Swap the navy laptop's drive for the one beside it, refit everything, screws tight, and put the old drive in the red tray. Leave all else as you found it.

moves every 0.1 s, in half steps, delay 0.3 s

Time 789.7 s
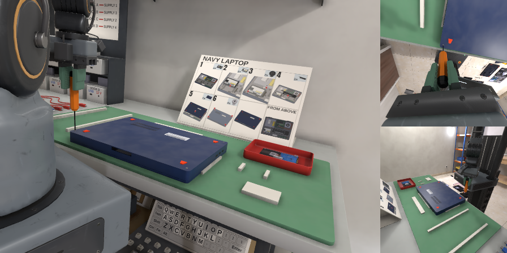C516 R433529404500600500600500491018e445427338

R497494499500550500500
R494496501500594500500
R491500505500618500500
R492500507500622500500
R495500507500622500500
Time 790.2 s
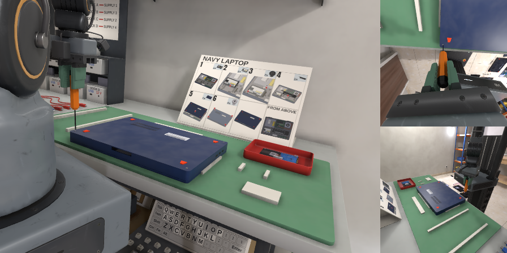C516 R433528404500600500591500458018e444427337

R498498508501622502500
R499498510501624502500
R500500509500624500500
R503502510500622500500
R505500509500622500500
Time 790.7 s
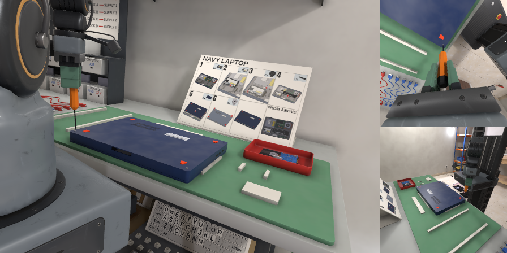C516 R432528406500600500502500400018e444427339

R507498508500624500500
R507500505500624500500
R508500502501622502500
R509500500501622502500
R511500499500624500500
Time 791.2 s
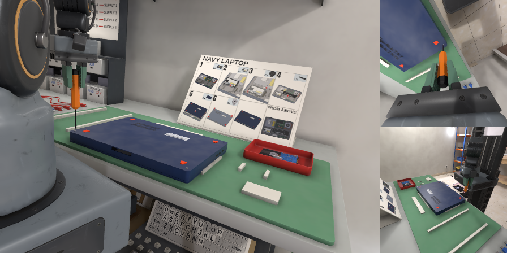C516 R433528408501600500411501455018e444428341

R508500498500624500500
R507500496500622500500
R508498493501622502500
R507498492501624502500
R504500491500624500500
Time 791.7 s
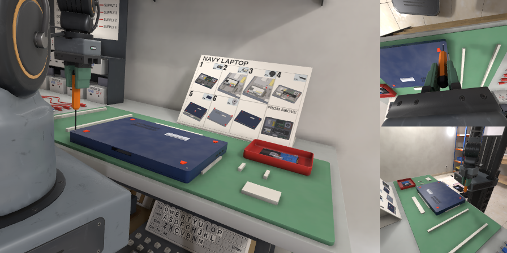C516 R435528408501600500420501560018e445428340

R500500491500622500500
R498500492500622500500
R498500492501624502500
R498500492501624502500
R493498492500624500500
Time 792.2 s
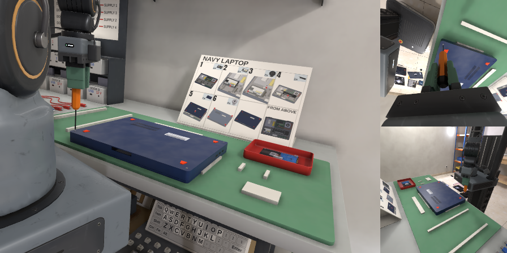C516 R436528406501600500519500598018e445427338

R492500493498614501500
R496504497500572500500
R500508500500520500500
R503508501500456500500
R506506503500406500500
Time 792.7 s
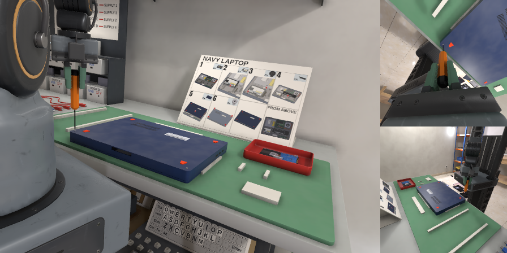C516 R435528404500600500592500538018e445427337

R507506505500382500500
R507506508499376498500
R505506509499374498500
R502506508499374498500
R500506509499376498500
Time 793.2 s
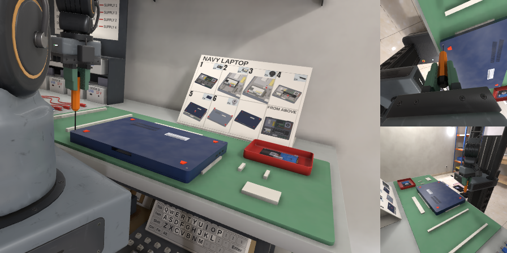C516 R436529405500600500540500591018e445427339

R498506508499376498500
R497506506499374498500
R494506506500374500500
R493506504500376500500
R492506502499376498500
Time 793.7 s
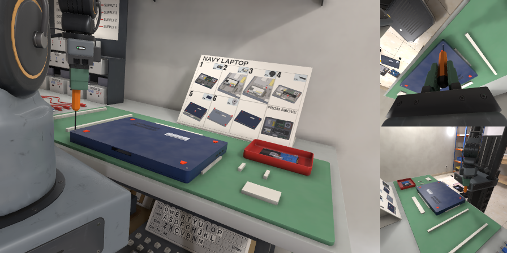C516 R435529407500600500444500583018e445428340

R491506500499374498500
R493506499500374500500
R494506497500374500500
R493506495502376499500
R494506494501376497500
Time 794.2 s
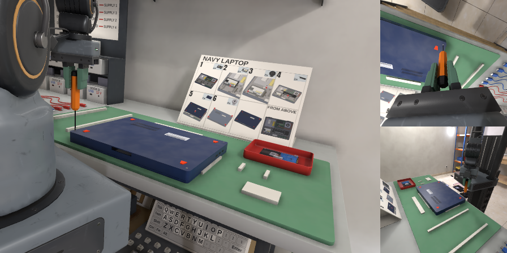C516 R433529408500600500403500475018e444428341

R496506493499374498500
R498506492499374498500
R500506491502374499500
R501506490502376499500
R504506491499376498500
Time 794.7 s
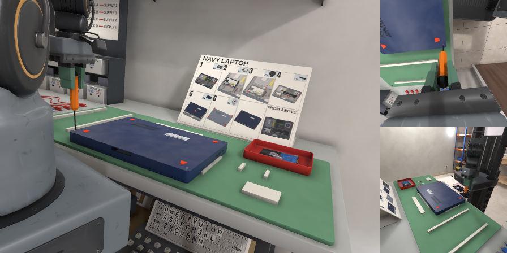C516 R432529407500600500481500402018e444428340

R505506493499374498500
R508506493499374498500
R509506495500376500500
R510506497500384500500
R506506499501424497500
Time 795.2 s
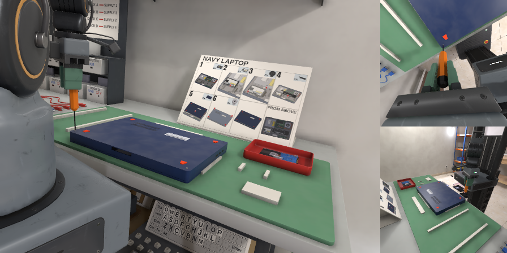C516 R432529404500600500580500440018e444427338

R502506499501470497500
hold
R503506501500498500500
hold
hold
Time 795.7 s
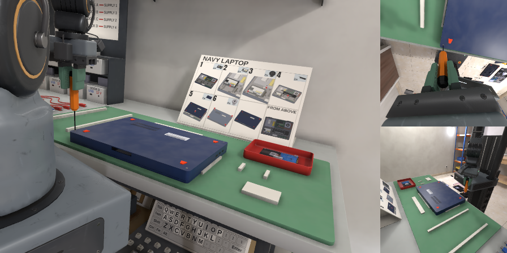C516 R433529404500600500600500491018e444427338

R500500500
R500494500500508500500
R498494501500550500500
R495496503500594500500
R491500505500618500500
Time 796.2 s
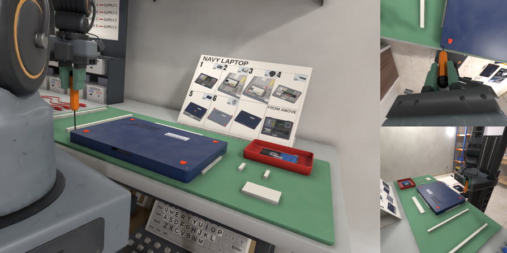C516 R433528404500600500599500489018e445427337

R492500507500622500500
R495500507500622500500
R498500508500622500500
R498500508500624500500
R500500509500624500500
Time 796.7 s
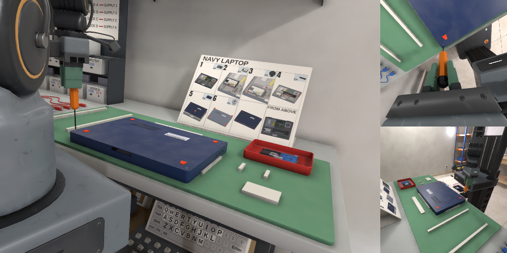C516 R432528405500600500546500411018e444427338

R503500510501624502500
R505498509501624502500
R506498506500622500500
R507500505500622500500
R509500504500622500500
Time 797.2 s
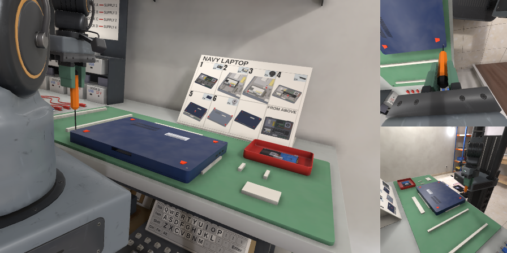C516 R432528408500600500439500421018e444428340

R510500501501624502500
R508500498501624502500
R510500497500624500500
R509500495500622500500
R508500493500622500500
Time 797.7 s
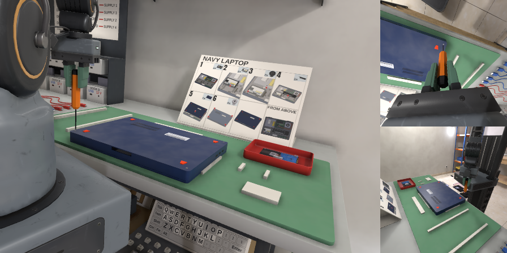C516 R434528408500600500402500520018e445428340

R505498493501624502500
R502498492501624502500
R501500490500622500500
R500500491498622501500
R498500492500624500500
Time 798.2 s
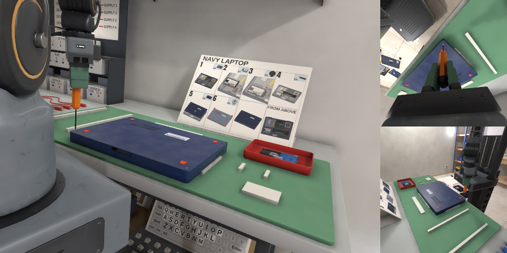C516 R436528407500600500476500597018e445427339

R496500493500624500500
R493500492501622502500
R493500495501614502500
R495504496500574500500
R499508498500522500500
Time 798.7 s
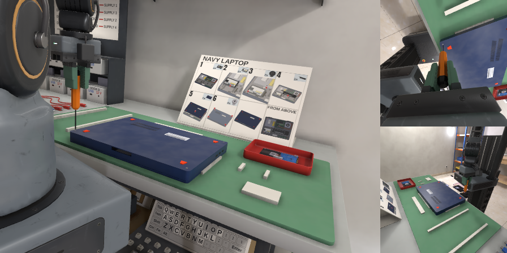C516 R435528405500600500576500565018e445427337

R504508503500456500500
R507504505500406500500
R508506507499380498500
R507506508501376497500
R504506507502374499500
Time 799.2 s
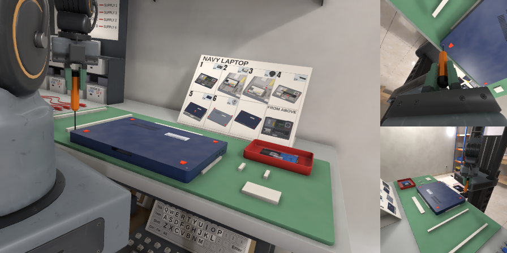C516 R435529404500600500582500557018e445427338

R502506508499374498500
R500506509499374498500
R498506508499374498500
R498506508500376500500
R495506507499376498500
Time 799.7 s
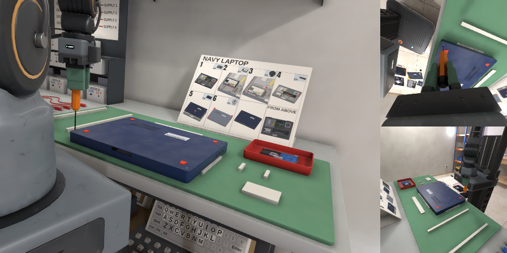C516 R436529407500600500474500597018e445428340

R493506504501374497500
R492506502502374499500
R492506502500374500500
R491506500499374498500
R492506498499376498500
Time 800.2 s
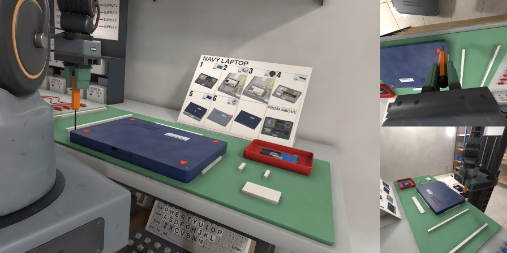C516 R434529408500600500402500519018e444428341

R493506495500376500500
R496506493500374500500
R495506491500374500500
R497506490502374499500
R500506491501374497500
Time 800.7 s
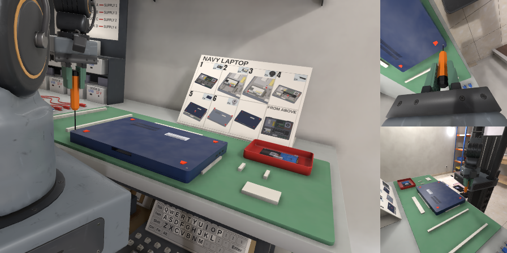C516 R432529408500600500440500420018e444428341

R502506492499374498500
R504506491499376498500
R507506492500376500500
R508506493500374500500
R509506495499374498500
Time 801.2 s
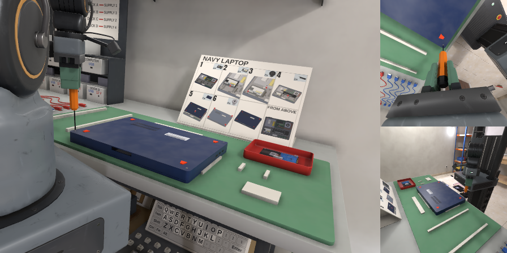C516 R432529405500600500546500411018e444427339

R508506498501382497500
R506506499502424499500
R504506500500470500500
hold
R500506500
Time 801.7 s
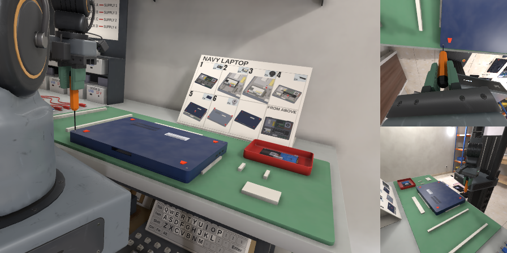C516 R433529404500600500599500489018e445427338

hold
R500500500
R500494500500508500500
R498494501500548500500
R494496501500594500500
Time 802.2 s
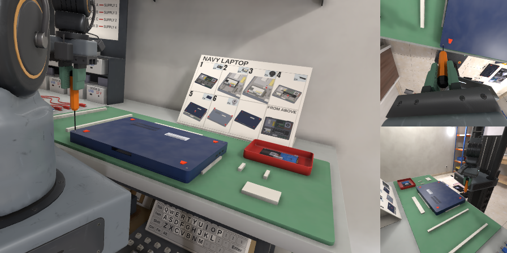C516 R433529404500600500600500491018e445427338

R491500505500618500500
R492500507500622500500
R495500507500622500500
R498498508500624500500
R499498510500624500500
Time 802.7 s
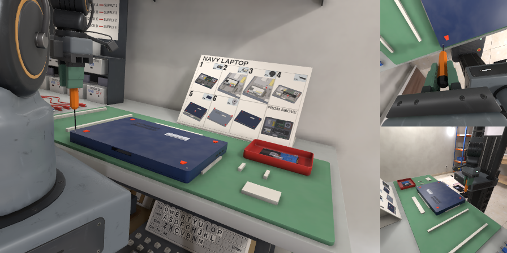C516 R432528405500600500564500423018e444427338

R500500509501624502500
R502500508501622502500
R505500509500622500500
R507500508500624500500
R507500505500624500500
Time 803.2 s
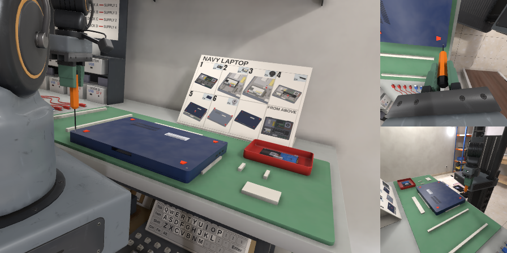C516 R432528407500600500459500409018e444428339

R508500502501622502500
R510500501501622502500
R511500499500624500500
R510500497498624501500
R509500495500624500500
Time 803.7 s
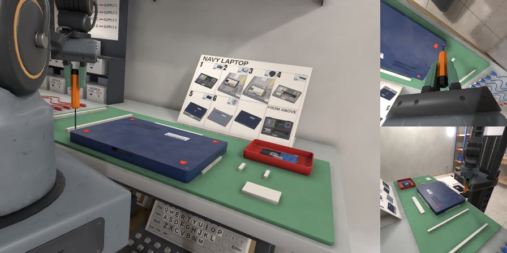C516 R434528408500600500400500497018e444428340

R506498494500624500500
R505498493501622502500
R504500491501622502500
R501500490500622500500
R500500491500624500500
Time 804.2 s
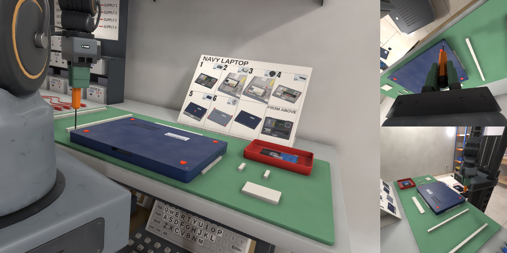C516 R436528407500600500455500589018e445428339

R498500492500624500500
R496500493500622500500
R493500492500622500500
R492500493501616502500
R495504496501574502500
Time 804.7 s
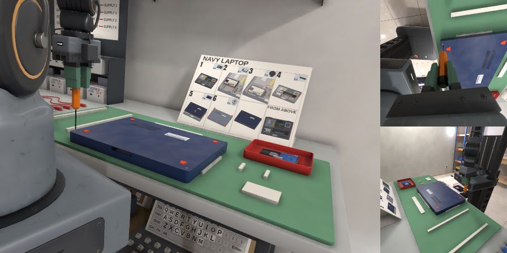C516 R436528405501600500560500580018e445427338

R500508500500520500500
R504508503499456498500
R507504505500406500500
R507504505500380500500
R507506508500376500500
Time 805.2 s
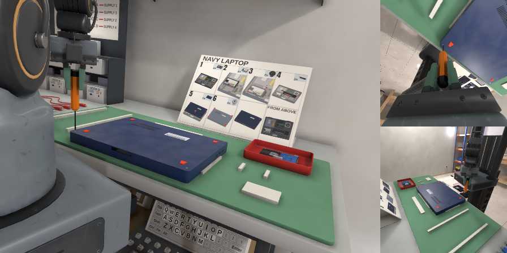C516 R435529404500600500587500549018e445427338

R502506508499374498500
R500506509499374498500
R500506509499374498500
R499506507500376500500
R497506506500376500500
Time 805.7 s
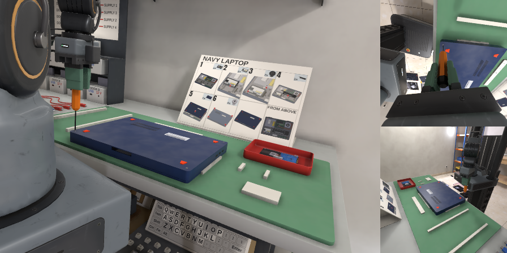C516 R436529406500600500497500600018e445428339

R494506506501374497500
R493506504501374497500
R493506504499374498500
R492506502500374500500
R493506499499374498500
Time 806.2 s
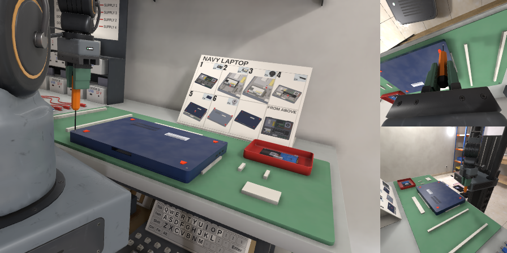C516 R435528408500600500409500541018e445428341

R492506498500376500500
R493506495500376500500
R493506492500374500500
R495506491501374497500
R497506490499374498500
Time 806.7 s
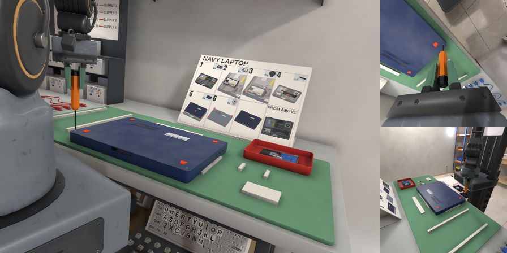C516 R433528408500600500417500445018e444428341

R500506491499374498500
R501506490500374500500
R504506491500374500500
R507506492499376498500
R508506493499376498500
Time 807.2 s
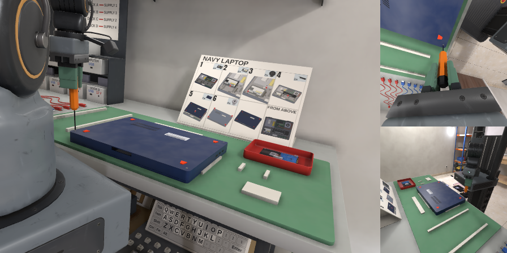C516 R431528406500600500525500403018e444428339

R509506495499374498500
R510506497499382498500
R506506499502424499500
R503506498502470499500
hold
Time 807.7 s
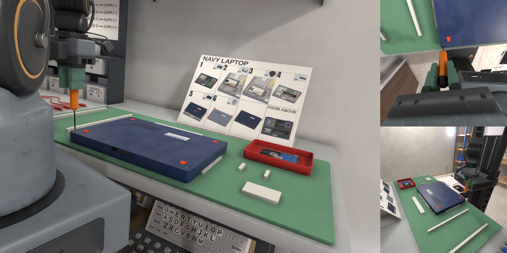C516 R433528404500600500598500479018e444427338

hold
R501500502
R501494502500508500500
R498494501500548500500
R494496501500594500500
R491500505500618500500
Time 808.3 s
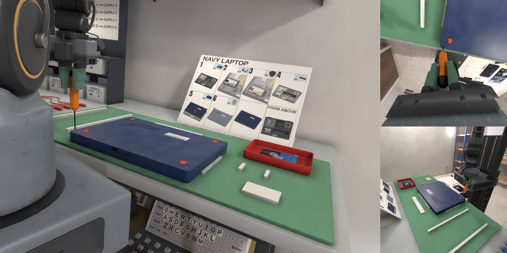C516 R433528404500600500600500491018e445427337

R492500507500622500500
R495500507500622500500
R498498508501624502500
R499500510501624502500
R500500509498624501500
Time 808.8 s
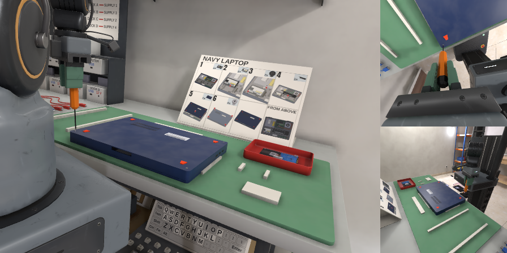C516 R432528405501600500555500417018e444427338

R502500508498622501500
R505500509500622500500
R506500506500624500500
R507500505500624500500
R508500502500622500500
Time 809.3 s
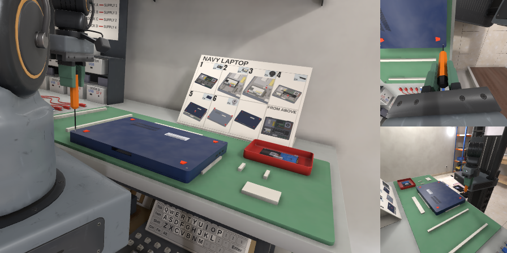C516 R432528407500600500449500414018e444428340

R510498501500622500500
R511498499501624502500
R510500497501624502500
R509500495500624500500
R506500494500622500500
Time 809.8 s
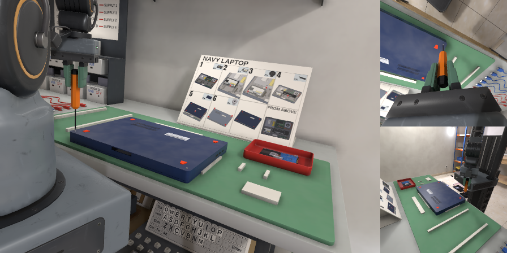C516 R434528408500600500400500509018e445428340

R505500493500622500500
R504500491500622500500
R502500492500624500500
R500500491500624500500
R497500490501624502500
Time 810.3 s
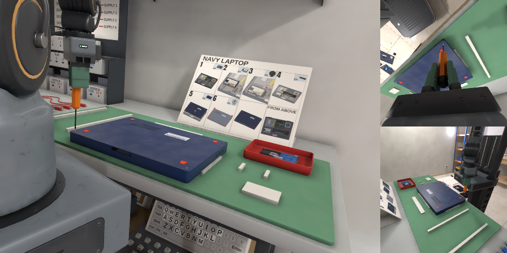C516 R436528407500600500464500593018e445427339

R495498491501622502500
R494498494500622500500
R493500495500616500500
R494506497500574500500
R499508498500520500500
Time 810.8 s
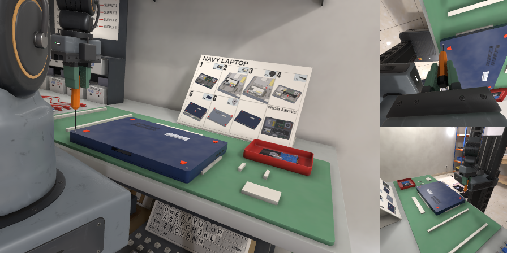C516 R435527405500600500569500573018e445427337

R505508502500456500500
R507504505500406500500
R508504507499380498500
R507506508499376498500
R504506507500376500500
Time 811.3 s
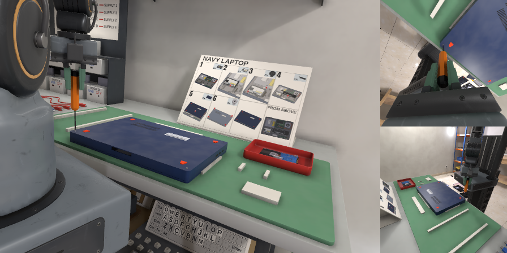C516 R435528404500600500583500556018e445427338

R502506508502376499500
R500506509501374497500
R498506508499374498500
R496506509499374498500
R494506506499374498500
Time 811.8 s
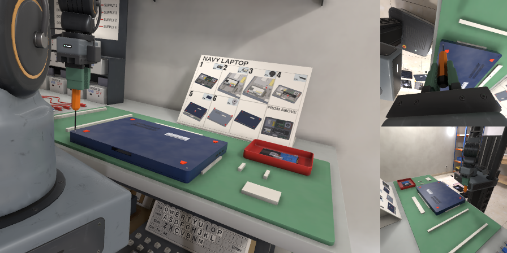C516 R436528406500600500486499599018e445428339

R493506504502374499500
R492506502500376500500
R492506502499376498500
R491506500499374498500
R492506498500374500500
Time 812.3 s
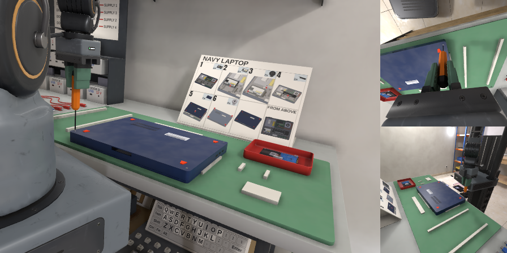C516 R434528408500600500405500530018e445428341

R494506494500376500500
R494506494500376500500
R495506491500374500500
R497506490499374498500
R500506491501374497500
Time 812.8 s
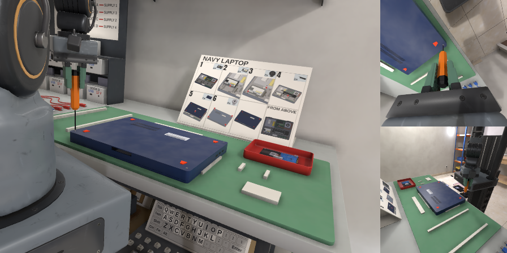C516 R432528408500600500431500428018e444428340

R501506490500374500500
R504506491500376500500
R505506493499376498500
R508506493499374498500
R509506495500374500500
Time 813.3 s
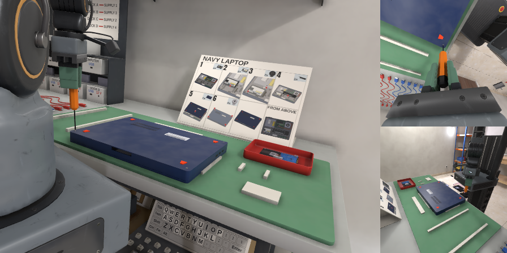C516 R432528405500600500536500407018e444427339

R510506497500384500500
R506506499501424497500
hold
R502506499
R502506499500498500500
